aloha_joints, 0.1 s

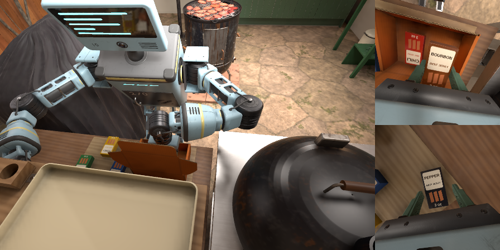R joints 114 42 -86 76 -84 72 -28, 642 -243 904, 17 31 -94, 87 -50 -1, 71. L joints 124 42 -88 119 97 -93 75, 429 159 959, -1 0 -100, 4 100 0, 54. Torso joints 387. Base. Camera 800 325 1642, -61 -12 -78, -13 99 -5
[2.168, 0.729, -1.533, 2.075, 1.694, -1.629, 1.311, 0.49, 1.989, 0.732, -1.499, 1.321, -1.460, 1.263, -0.484, 0.65, 0.387, 0.000, 0.000, 0.000]

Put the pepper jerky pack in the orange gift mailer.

[2.143, 0.731, -1.546, 2.079, 1.664, -1.612, 1.312, 0.45, 1.980, 0.741, -1.503, 1.348, -1.471, 1.249, -0.457, 0.65, 0.387, 0.000, 0.000, 0.000]
